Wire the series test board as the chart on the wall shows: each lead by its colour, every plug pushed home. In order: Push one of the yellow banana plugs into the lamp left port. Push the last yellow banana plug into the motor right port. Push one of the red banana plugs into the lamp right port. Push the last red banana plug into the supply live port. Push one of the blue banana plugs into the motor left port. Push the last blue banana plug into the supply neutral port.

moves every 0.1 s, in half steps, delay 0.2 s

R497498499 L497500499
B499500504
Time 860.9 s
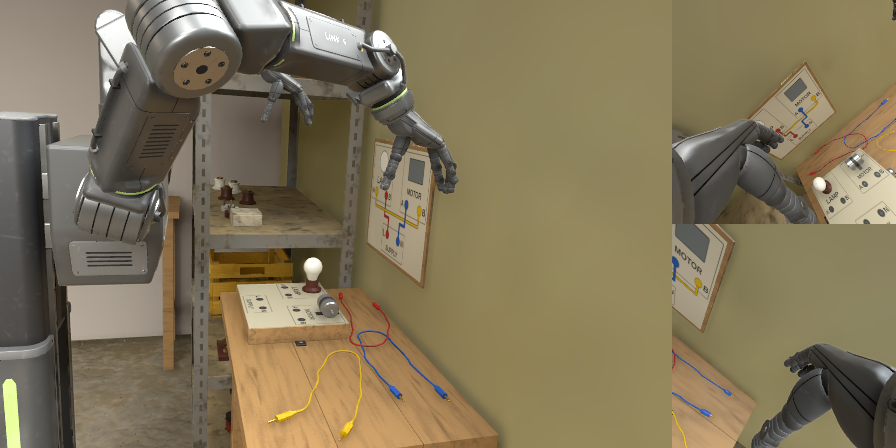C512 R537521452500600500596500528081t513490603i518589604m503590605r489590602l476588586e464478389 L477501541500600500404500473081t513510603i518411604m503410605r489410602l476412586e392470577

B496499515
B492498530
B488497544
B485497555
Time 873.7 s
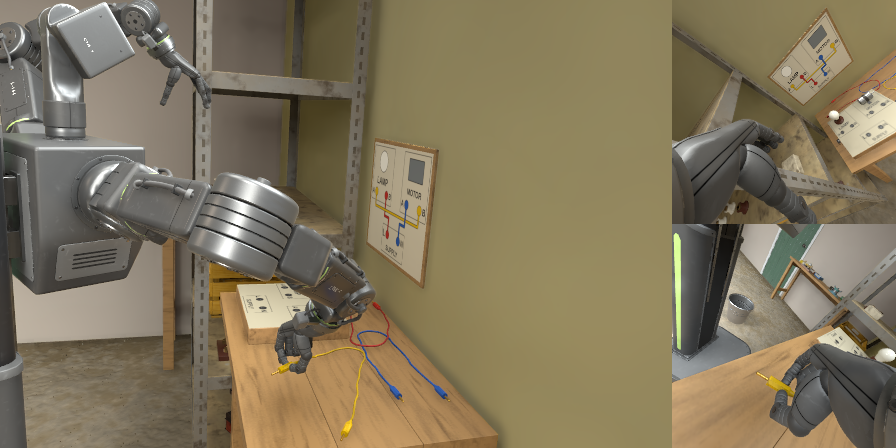C512 R492603454494600494436500576001t515529589i515548591m505538553r491536547l482535543e482525381 L415496560494599514409500458081t513510603i518411604m503410605r489410602l476412586e325473550

R489472589517502479500 L484534506518548505500
R489474589519502478500 L485536503518546502500
R489476592519500478500 L485538503517546501500
R489480592519500478500 L485540503519548499500
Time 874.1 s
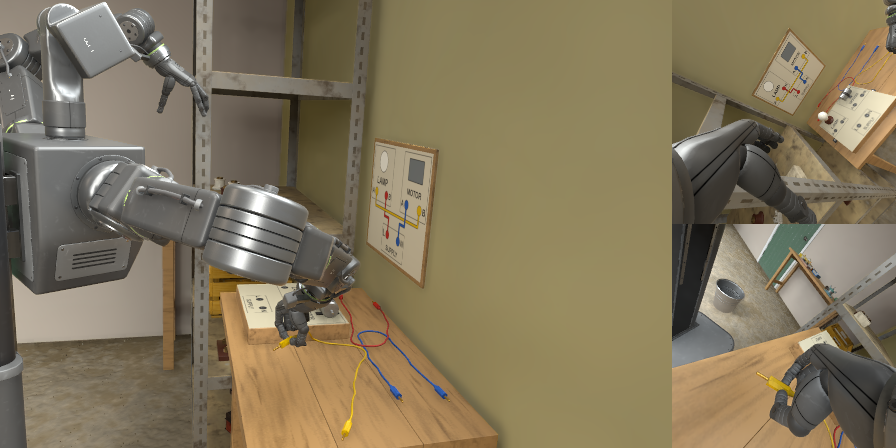C512 R490598468505600503436501577001t515529589i515548591m505538553r491536547l482535543e485528384 L413501561496597525401500484081t513510603i518411604m503410605r489410602l476412586e321479555

R489480592519502478500 L483542504519548499500
R489482592519502478500 L483544504518548498500
R489484592519502478500 L482546502517546496500
R489486592519502478500 L484546501518546495500
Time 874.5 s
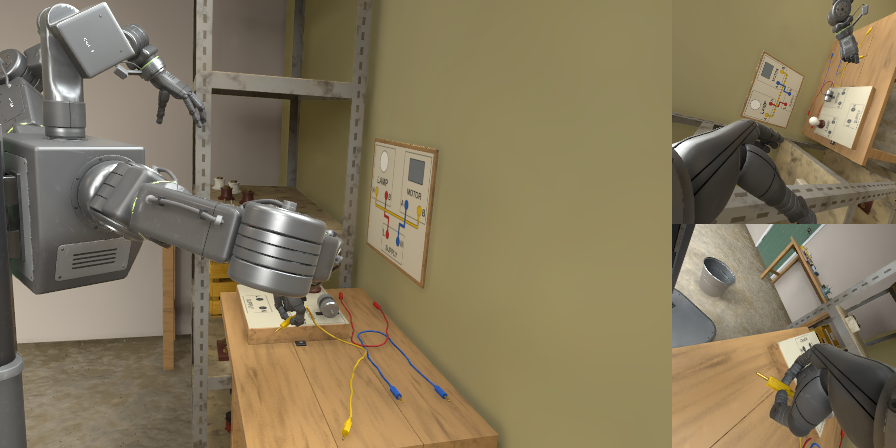C512 R489595484517598513437501577001t515529589i515548591m505538553r491536547l482535543e491533389 L411507562504593535401500511081t513510603i518411604m503410605r489410602l476412586e317487560

R489488592519502478500 L485548503517548493500
R489488592519502478500 L485550503517548493500
R489488592519502478500 L485552503516548492500
R489490592519502478500 L485554503516548492500
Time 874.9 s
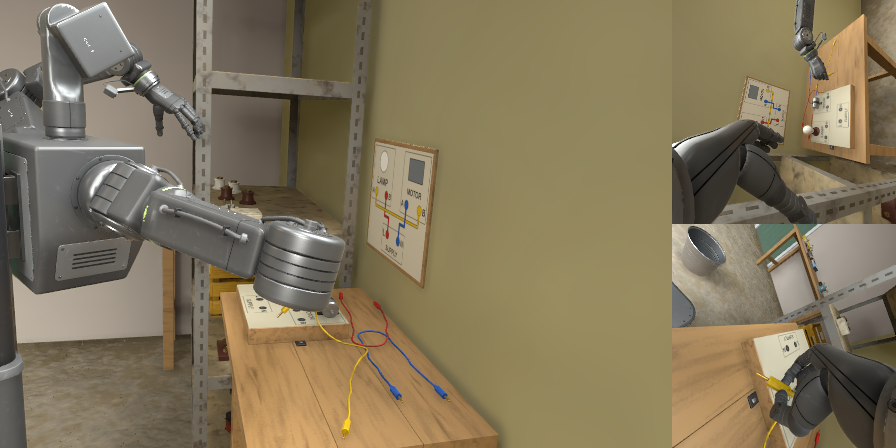C512 R488593499529593523438501578001t515529589i515548591m505538553r491536547l482535543e496540398 L409515563517589542407500537081t513510603i518411604m503410605r489410602l476412586e312497565

R489492592519502478500e526544579 L483556504515548490500
R490494593518500476500 L482556502514546488500
R490494593518500476500 L482558502514546488500
R489496592518502476500 L485560503513546487500
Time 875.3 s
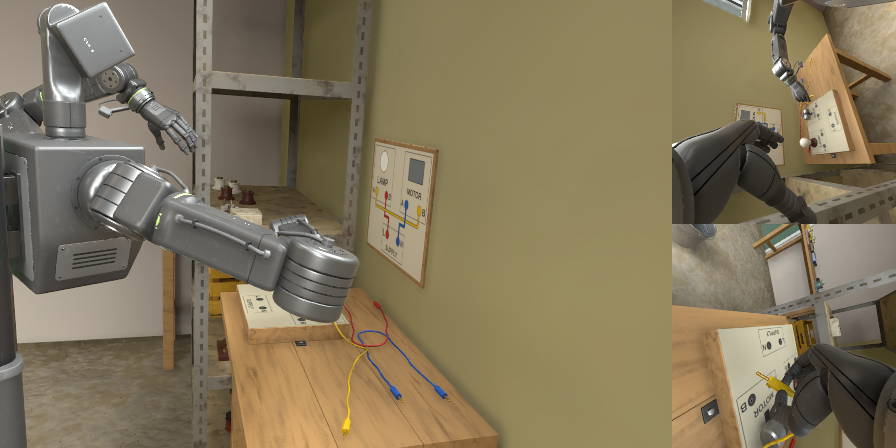C512 R487591514540586531438500579001t515529589i515548591m505538553r491536547l482535543e501548410 L407524564533584543421500561081t513510603i518411604m503410605r489410602l476412586e308511568

R491498590518502476500 L485562503513548487500
R491500590518502476500t502511495 L485564503512548485500
R491502590518502476500 L484566501511548483500
R489502592518502476500 L484568501509548484500
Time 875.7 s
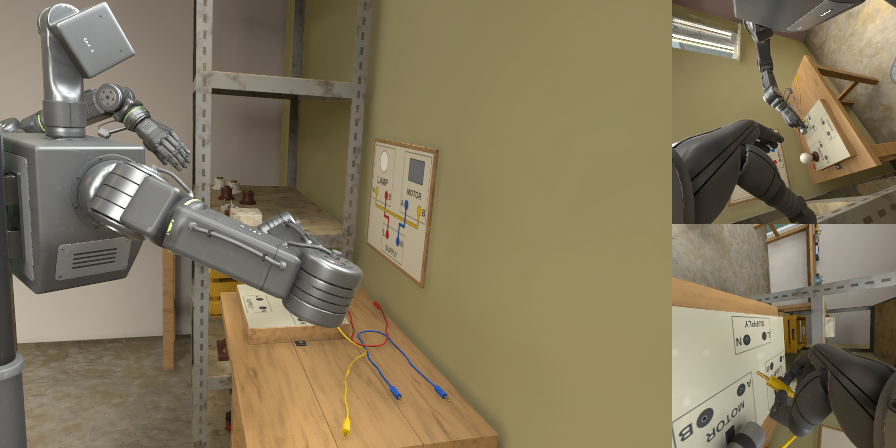C512 R485590530551577539439500579001t515529589i515548591m505538553r491536547l482535543e503555424 L406533564550578538439500579081t513510603i518411604m503410605r489410602l476412586e305526569

R489504592518502476500 L485572503508548483500
R491506590518500476500 L485574503508548483500e488562479
R491510590518500476500 L485578503505548482500e488548479
R491512590515500476500 L485584503505546482500e486538478
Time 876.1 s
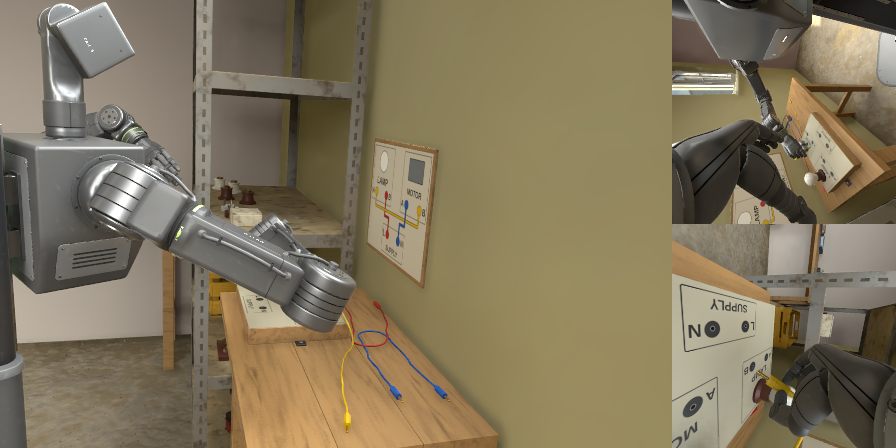C512 R484590546560566546440500580001t515529589i515548591m505538553r491536547l482535543e502563438 L404545565566571526463500593081t513510603i518411604m503410605r489410602l476412586e302540567

R491516590515502476500 L485592503505546482500
R492518582514502478500 L485596503503544483500
R493520572514502481500 L487596502502538484500
R494522557511500483500 L490586499502530489500e503506501
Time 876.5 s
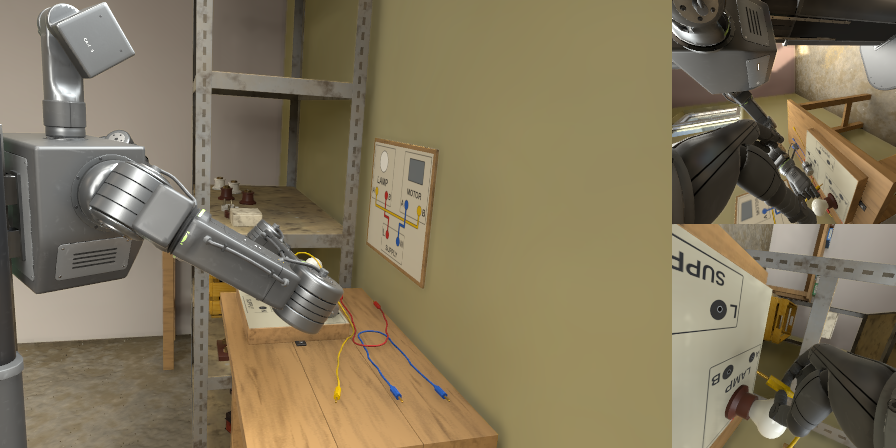C512 R482592561568553551440500580001t515529589i515548591m505538553r491536547l482535543e497570451 L402558565577563509488501599081t513510603i518411604m503410605r489410602l476412586e300548563

R496522541508500487500 L492572498502520492500e504500502
R498522526506500491500 L496554498501512497500
R499518513 L498538497
R501512504 L499522498
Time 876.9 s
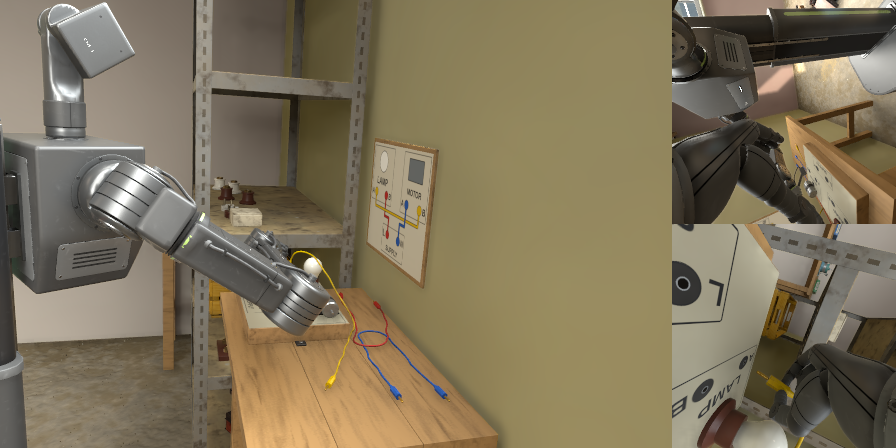C512 R482595571572544553441500581001t515529589i515548591m505538553r491536547l482535543e492575460 L400572565582557496505500600081t513510603i518411604m503410605r489410602l476412586e300551562

hold
R501502497
hold
hold
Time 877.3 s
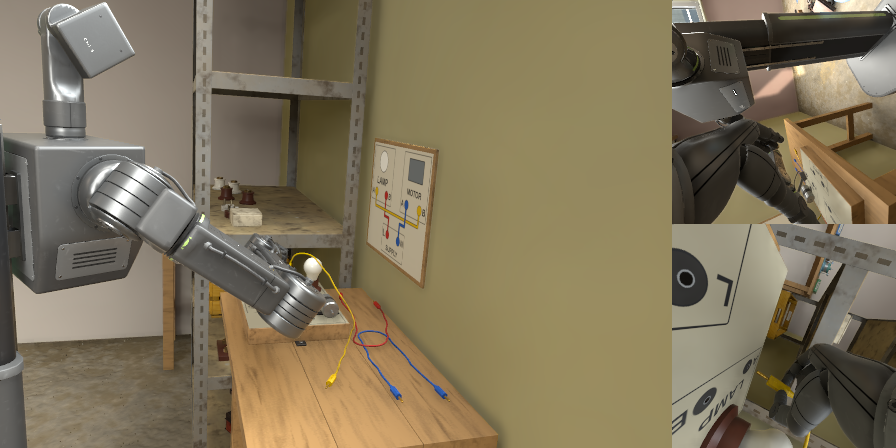C512 R481597572573542554441500581001t515529589i515548591m505538553r491536547l482535543e490577461 L400576565582558494506501600081t513510603i518411604m503410605r489410602l476412586e300550562

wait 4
R502498496 L498498494
L500496493
R502498496
hold
hold
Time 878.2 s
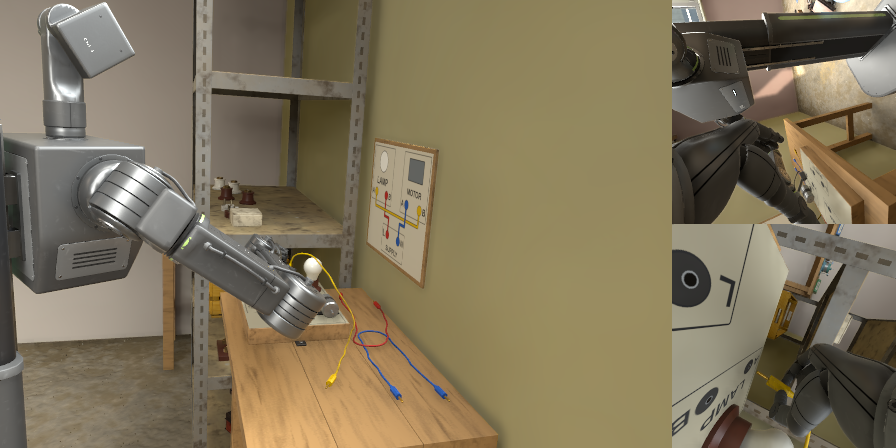C512 R482597572573543554441500581001t515529589i515548591m505538553r491536547l482535543e490577461 L400576565582558495506500600081t513510603i518411604m503410605r489410602l476412586e300550562

R499504496
R498508497
R497510495
R495510496t500511495i503487491
R498508497
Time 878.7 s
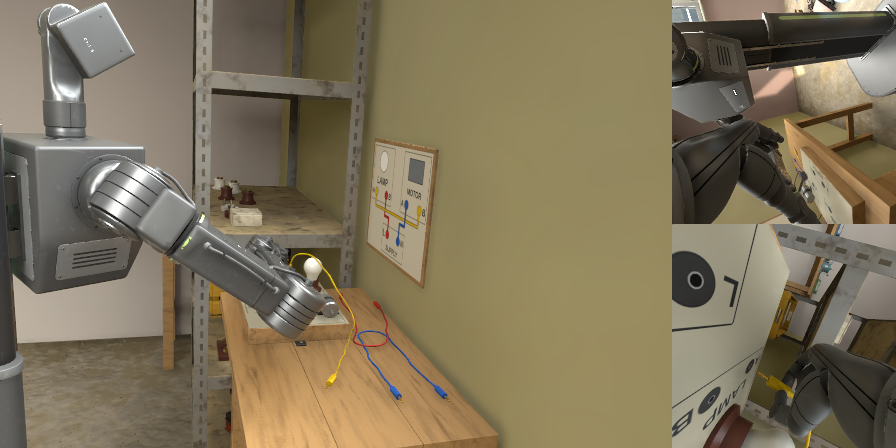C512 R482597572573542554441500581001t515529589i515548591m505538553r491536547l482535543e490577460 L400576565581558495506500600081t513510603i518411604m503410605r489410602l476412586e300550562

R498508497
R501506497
R501506497
R501506497
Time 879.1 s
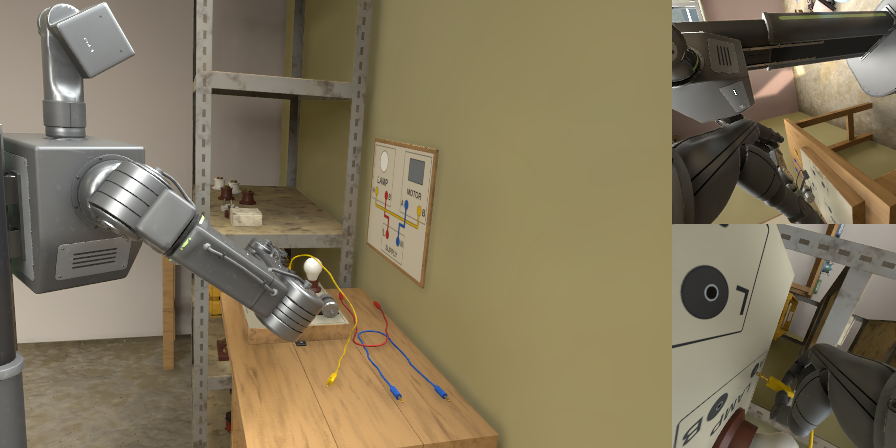C512 R481599572573543554441500581001t514529589i515547591m505538553r491536547l482535543e489578460 L400576565581558495506500600081t513510603i518411604m503410605r489410602l476412586e300550562

hold
hold
hold
R501504497
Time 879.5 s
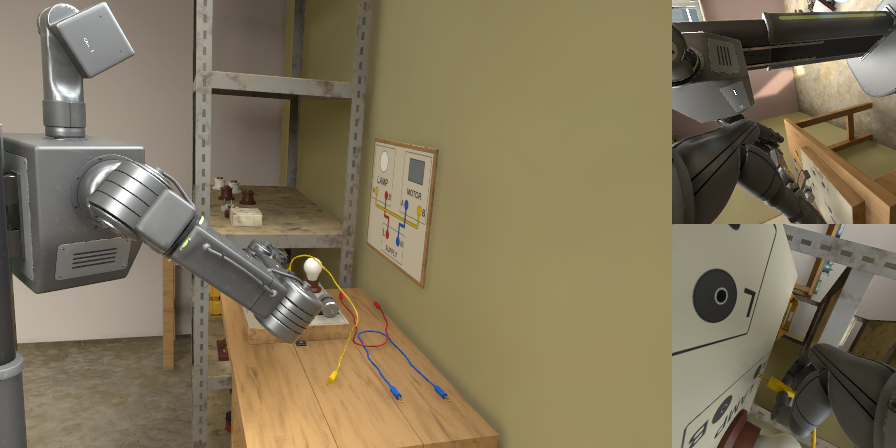C512 R481600572573542554441500581001t513529589i515547591m505538553r491536547l482535543e489579460 L400576565581558495506500600081t513510603i518411604m503410605r489410602l476412586e300550562

hold
hold
R501498497
R499492498
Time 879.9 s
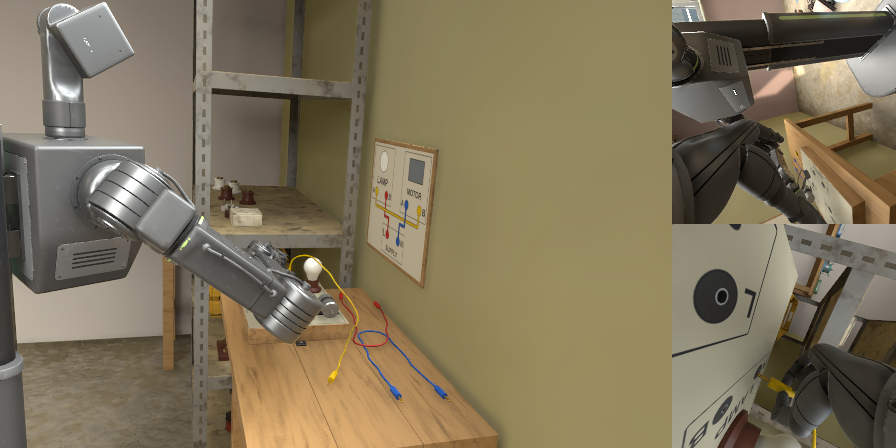C512 R481600572573542554441500581001t513529589i515548591m505538553r491536547l482535543e489579460 L400576565581558495506500600081t513510603i518411604m503410605r489410602l476412586e300550562

R496492498
R494492499
hold
hold
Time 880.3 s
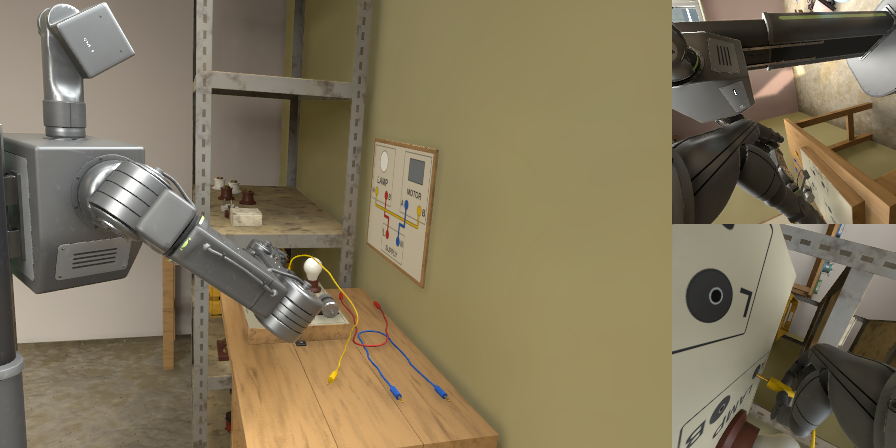C512 R481599572573543553441500581001t514529589i515547591m505538553r491536547l482535543e489579460 L400576565581558495506500600081t513510603i518411604m503410605r489410602l476412586e300550562

hold
R499498498t503512495
hold
hold
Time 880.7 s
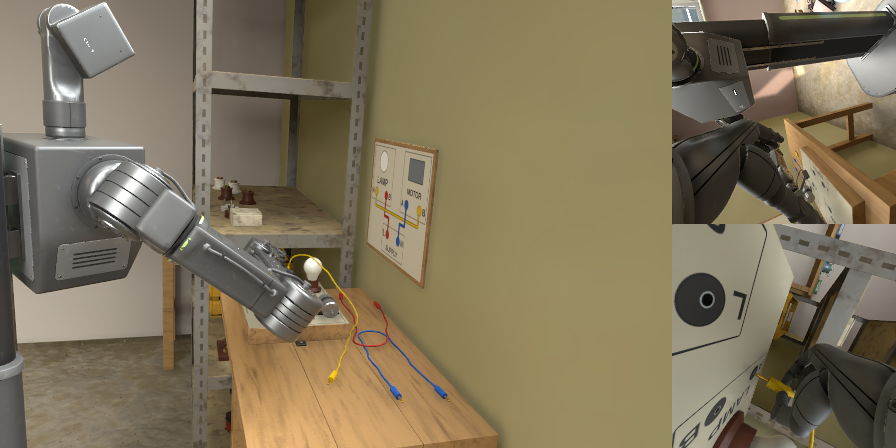C512 R480599572573543554441500581001t514529589i515547591m505538553r491536547l482535543e489579460 L400576565581558495506500600081t513510603i518411604m503410605r489410602l476412586e300550562

hold
hold
R500498500
R498500501
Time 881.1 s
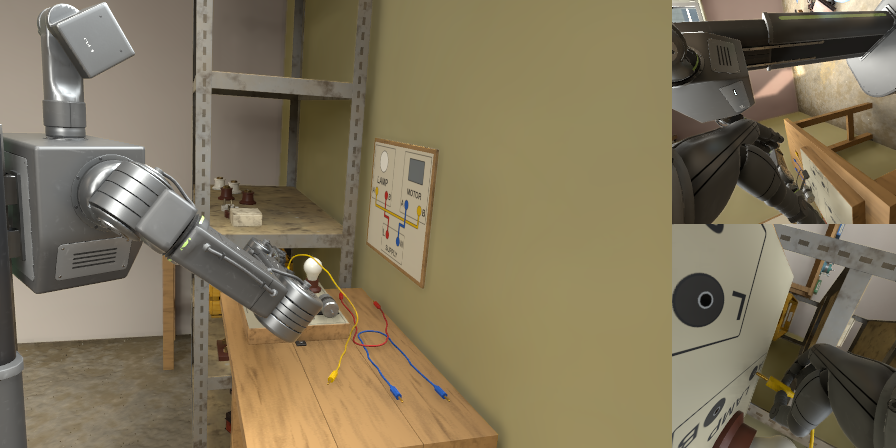C512 R480599572573543554441500581001t515529590i516547591m505538553r491536547l482535543e489579460 L400576565581558495506500600081t513510603i518411604m503410605r489410602l476412586e300550562

hold
R499504498
R501504497
R501506497
R501506497
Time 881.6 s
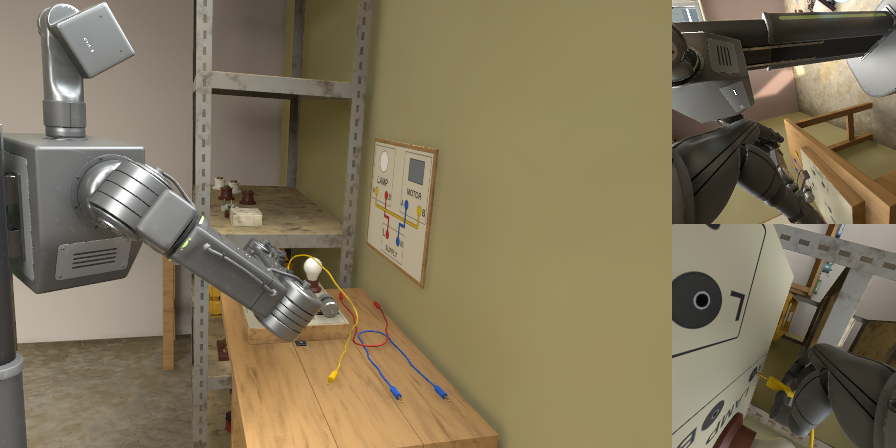C512 R480599572573543554441500581001t515529590i516547591m505538553r491536547l482535543e489579461 L400576565581558495506500600081t513510603i518411604m503410605r489410602l476412586e300550562

hold
R501506497
hold
hold
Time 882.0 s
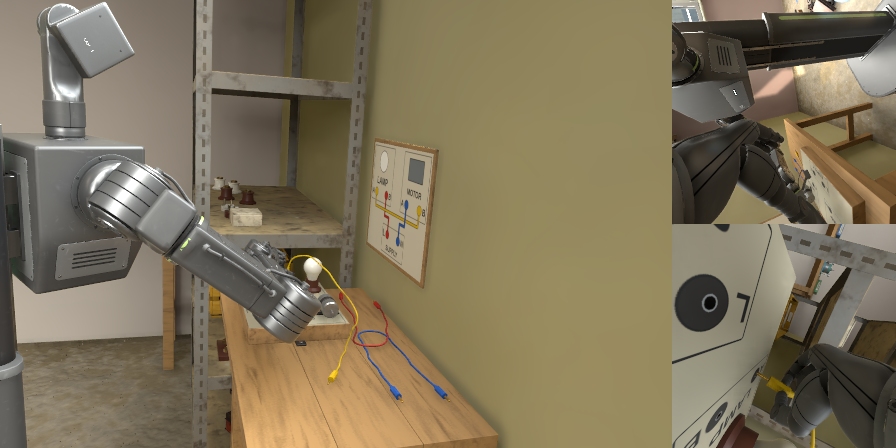C512 R480600572573542554441500581001t514529590i516547591m505538553r491536547l482535543e488579461 L400576565581558495506500600081t513510603i518411604m503410605r489410602l476412586e300550562

hold
hold
R501498497
R499494496
R501492494
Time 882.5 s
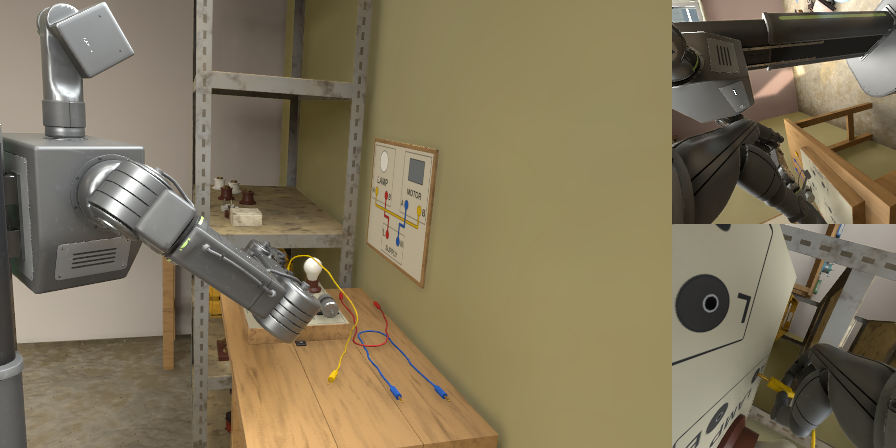C512 R480600572573542554441500581001t514529590i516547591m505538553r491536547l482535543e488579461 L400576565581558495506500600081t513510603i518411604m503410605r489410602l476412586e300550562

R503494493
hold
hold
hold
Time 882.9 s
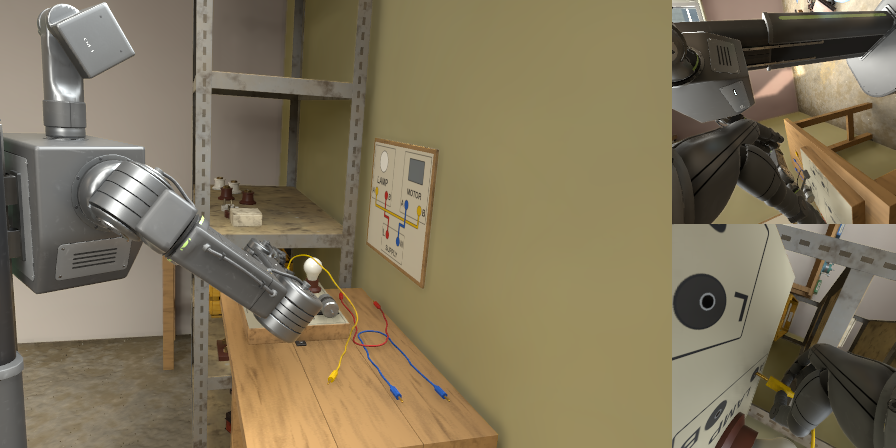C512 R480599572573543553441500581001t515529590i516547591m505538553r491536547l482535543e489579461 L400576565581558495506500600081t513510603i518411604m503410605r489410602l476412586e300550562

hold
R501498497
Rt502512494i503488493
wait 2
R501496497
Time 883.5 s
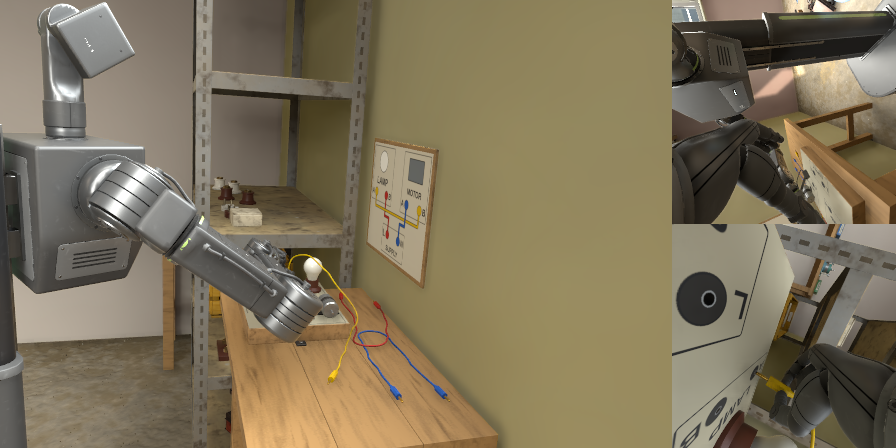C512 R481599572573543554441500581001t515529590i515547591m505538553r491536547l482535543e489579460 L400576565581558495506500600081t513510603i518411604m503410605r489410602l476412586e300550562

hold
R501498497
R501502497
R499504498
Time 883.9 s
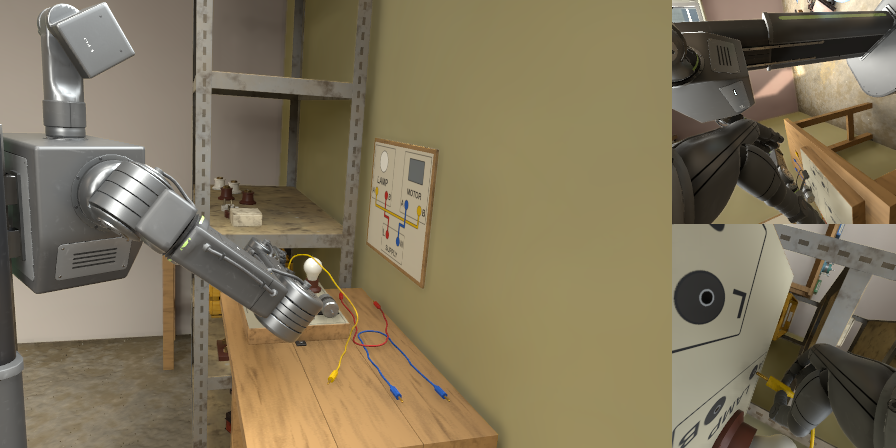C512 R481599572573543554441500581001t515529590i515547591m505538553r491536547l482535543e489579460 L400576565581558495506500600081t513510603i518411604m503410605r489410602l476412586e300550562

R499506498
R499506498
hold
R501502497
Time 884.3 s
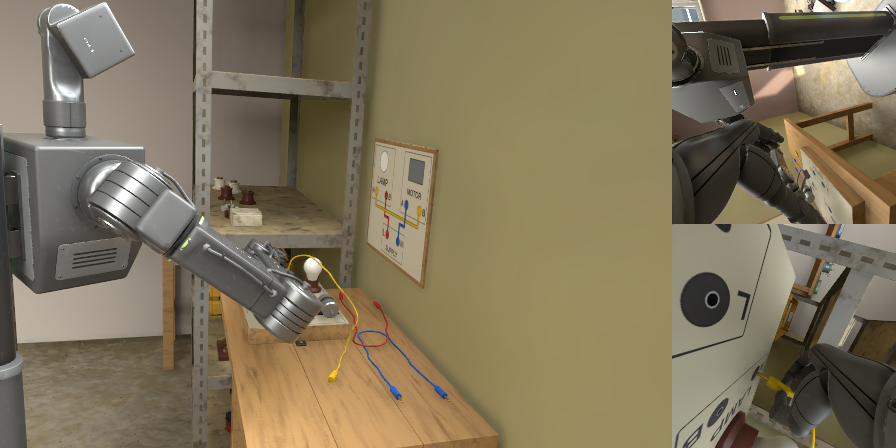C512 R481600572573542554441500581001t515529590i515547591m505538553r491536547l482535543e489579460 L400576565581558495506500600081t513510603i518411604m503410605r489410602l476412586e300550562

hold
hold
hold
hold
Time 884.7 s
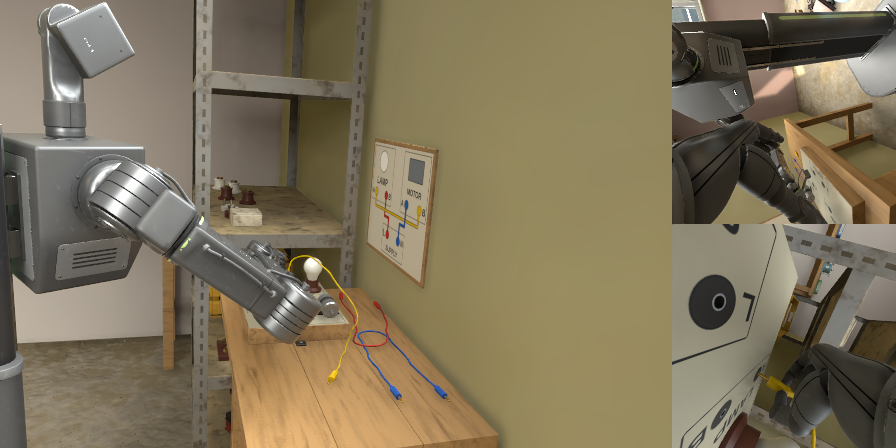C512 R481600572573543554441500581001t515529590i515547591m505538553r491536547l482535543e488579460 L400576565581558495506500600081t513510603i518411604m503410605r489410602l476412586e300550562

R498500497497500502500t502518489i504483487e507490503
R496502493494500509500t503521487i505481485
R494502492490500514500t503522486i505480484
R493504493488500518500
R494508492489500517500
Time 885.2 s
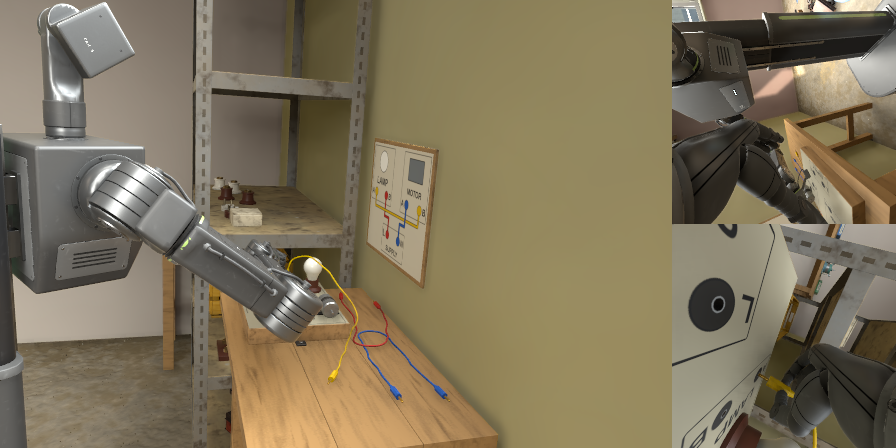C512 R480600572572544553441500581000t515529589i516547591m505538553r491536547l482535543e489578461 L400576565581558495506500600081t513510603i518411604m503410605r489410602l476412586e300550562

R496510493
R498514494496500505500
R501516494
R501514494
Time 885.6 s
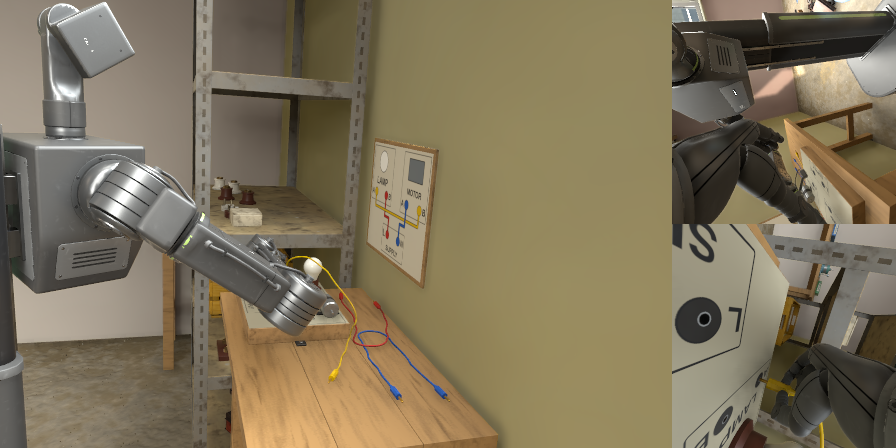C512 R479601571568553550441500581000t513530590i515548591m505538553r491536547l482535543e490576461 L400576565581558495506500600081t513510603i518411604m503410605r489410602l476412586e300550562

R501516494
R501518494498500501500
R501522494
R501522494
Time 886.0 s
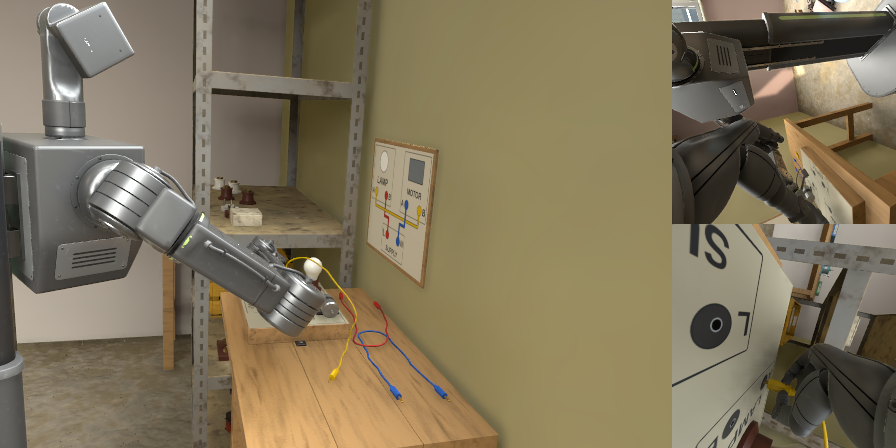C512 R479603571568554550441500581000t513530589i515548591m505538553r491536547l482535543e490577461 L400576565582558495506500600081t513510603i518411604m503410605r489410602l476412586e300550562

R502524496
R502522496
R502526496
R502528496
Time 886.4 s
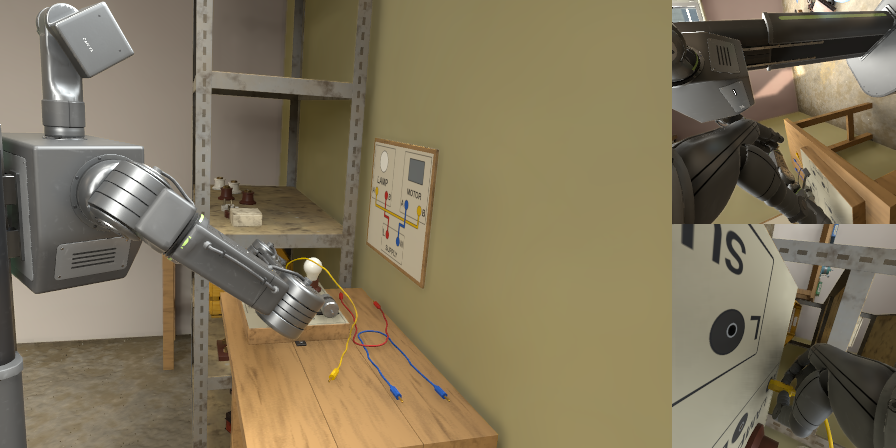C512 R479605571568554550441500580000t512530589i515548591m505538553r491536547l482535543e490577461 L400576564582558495506500600081t513510603i518411604m503410605r489410602l476412586e300550562

R502500499500500500500
hold
hold
R501498497499500498500
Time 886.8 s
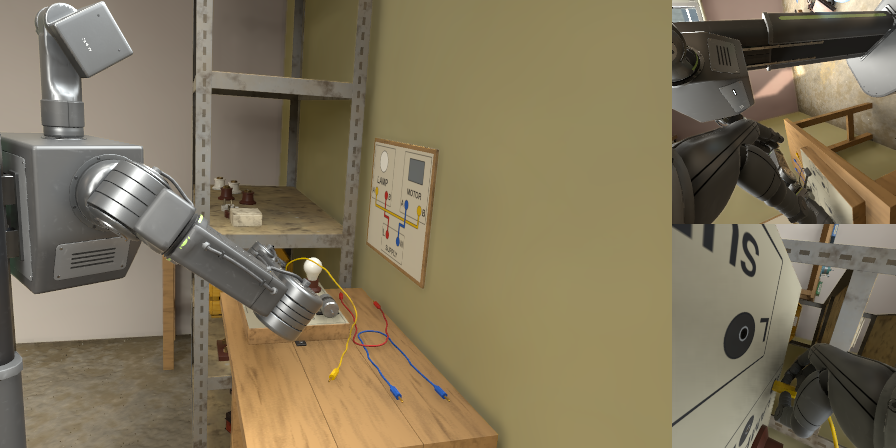C512 R479606571567554550441499581000t511531588i515548591m505538553r491536547l482535543e489578461 L400576564582558495506500600081t513510603i518411604m503410605r489410602l476412586e300550562

hold
hold
R501496494
hold
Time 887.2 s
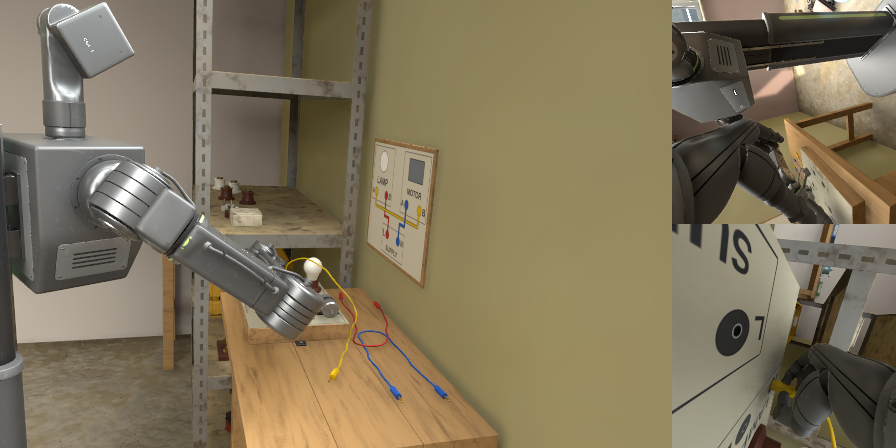C512 R479605571567554550441500580000t512530589i515548591m505538553r491536547l482535543e490578461 L400576565582558495506500600081t513510603i518411604m503410605r489410602l476412586e300550562

R501494497
hold
R501496497
hold
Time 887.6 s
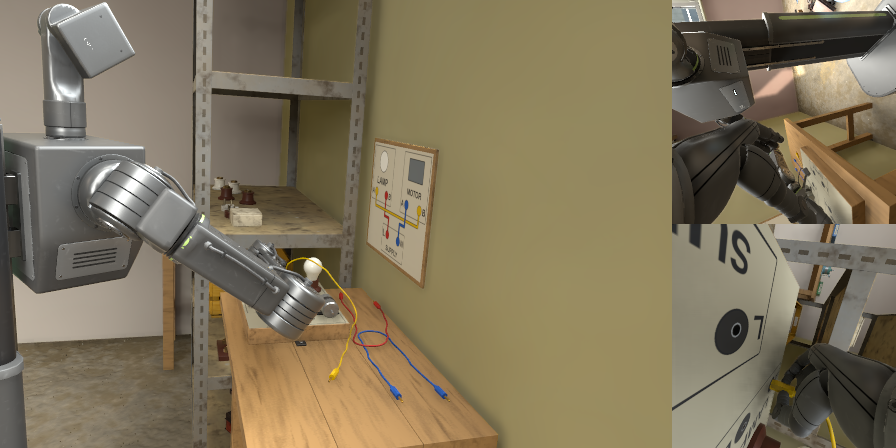C512 R479605571568554550441500580000t513530589i515548591m505538553r491536547l482535543e490577461 L400576565581558495506501600081t513510603i518411604m503410605r489410602l476412586e300550562

hold
Rt502511494i502488493
Rt499500500i500499500
Rt500499500i499500500
Rt500498500i499501499
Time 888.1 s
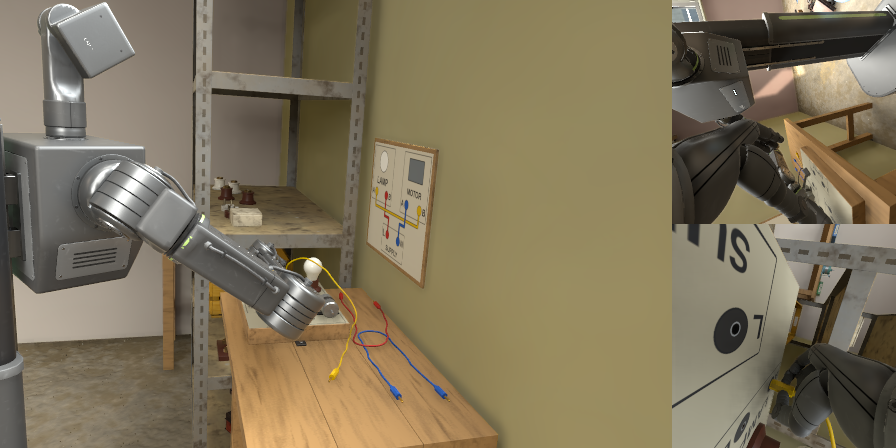C512 R479605571568554550441500580000t513530589i516548592m505538553r491536547l482535543e490577461 L400576565581558495506501600081t513510603i518411604m503410605r489410602l476412586e300550562

R501498497t500498500i499501499
Rt500498500i500502499
Rt500496500i500503500
Rt500498500i500503500
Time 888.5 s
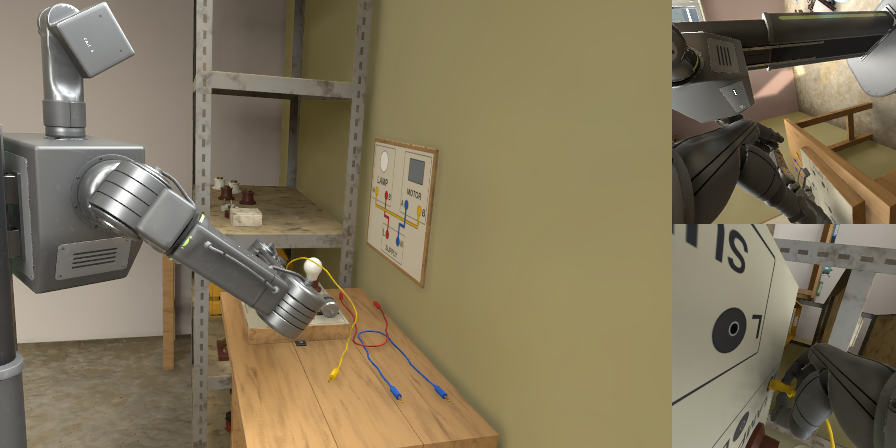C512 R479605570568554550441500581004t513527589i515550592m505538553r491536547l482535543e490577461 L400576565581558495506500600081t513510603i518411604m503410605r489410602l476412586e300550562

Ri500503500m500500502r500500501l500500501
Rt501500501m500500505l500498502
Rm500498506r500499505l501497503
Rm500499506r500499503l500499503
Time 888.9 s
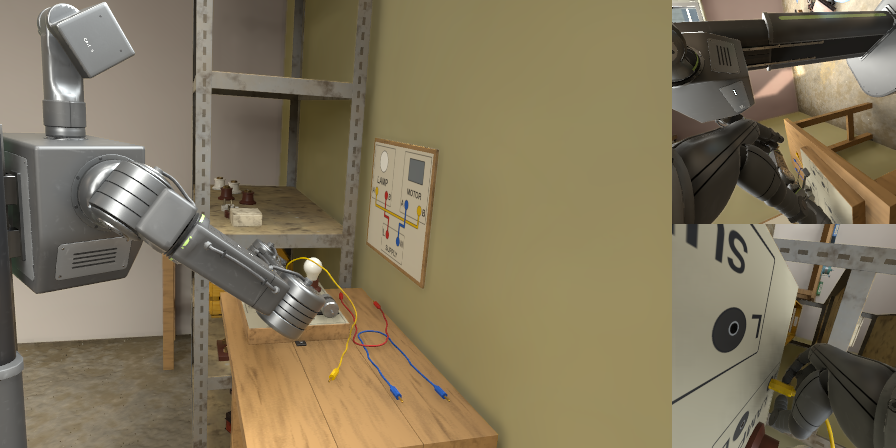C512 R479605570568554550441500581009t513525590i515553592m505538553r491536547l482535543e490577461 L400576565581558495506500600081t513510603i518411604m503410605r489410602l476412586e300550562

Rt501500500m500500505l500500502
Rm500500502r500500502l500500502
R499496496m500500503 L501500494
R497492492m500500502 L504498492
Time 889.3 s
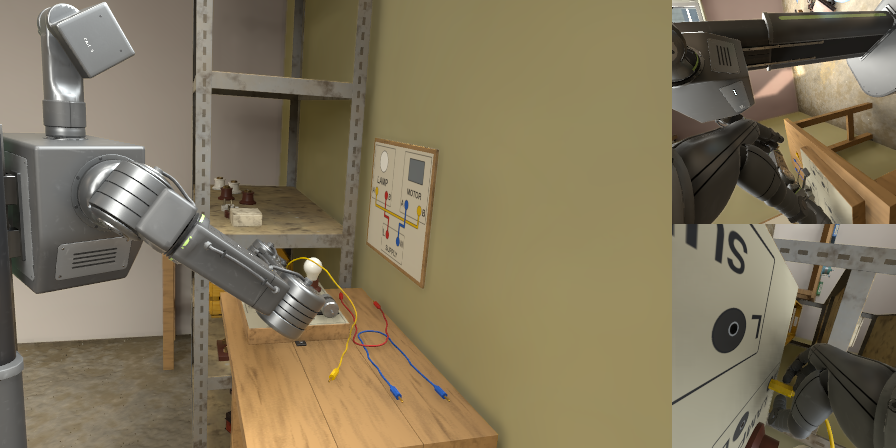C512 R479605570568554550441500580009t514525590i515554592m505536560r491535551l481533547e490577461 L400576565581558495506500600081t513510603i518411604m503410605r489410602l476412586e300550562

R495484482497498502500r500500502l501500501 L511498483497500499500
R496476464494496506500l501500501 L518496473496500501500
R503470440490490514500l501500501 L531496456491500501500
R515468411484486520500r500500501l500500501 L544494437488500501500e524478529
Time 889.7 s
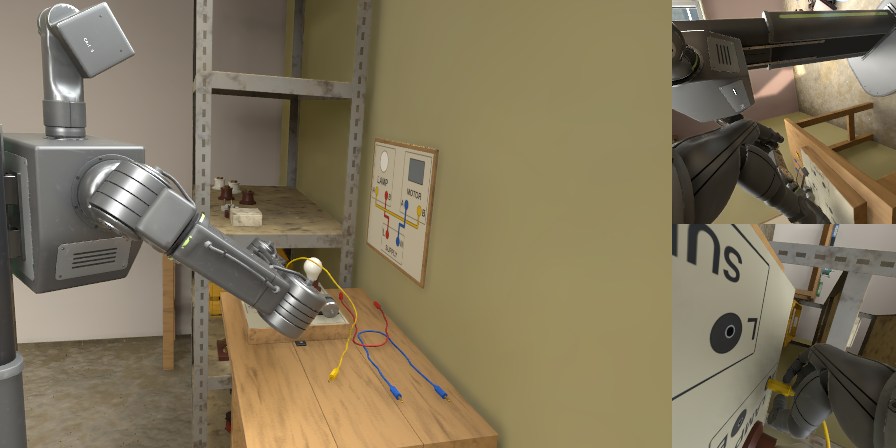C512 R479603569567555550440500580009t514525590i515554592m505536562r491535553l482533548e490577460 L401576563582558494506501600081t513510603i518411604m503410605r489410602l476412586e301550563

R529470389479480526500l500500501 L554494426487500502500e534504530
R538476381474478529500l500500501 L560494417486500500500e544548523
R544482379471476532500r500499501 L560494414484500501500e553576518
R547488380471478532500 L562494413484500501500e560588515
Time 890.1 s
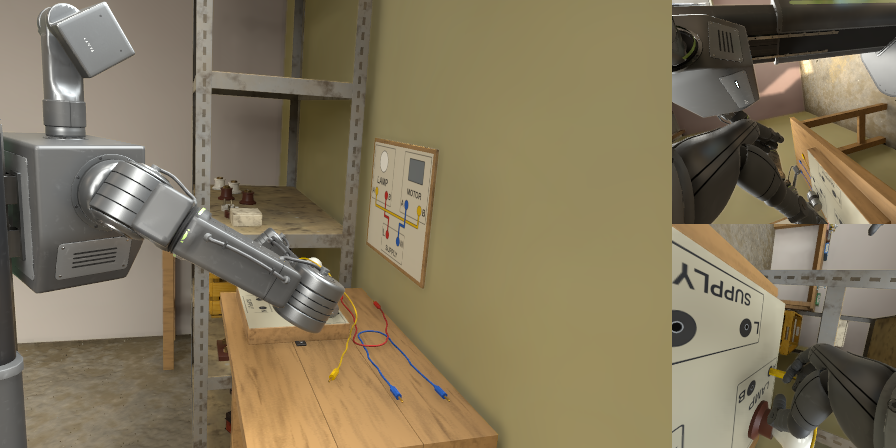C512 R481599555557566549434501575009t514525590i515555592m505536562r491535555l482533549e498569450 L409575554581558491506508600081t513510603i518411604m503410605r489410602l476412586e304547567

R551490382471478532500 L564492412484502501500e569590514
R552494384469478530500 L564492412484502498500e577584511
R553496385468478528500 L564494412484502498500
R553500385468478528500 L565494413483500499500
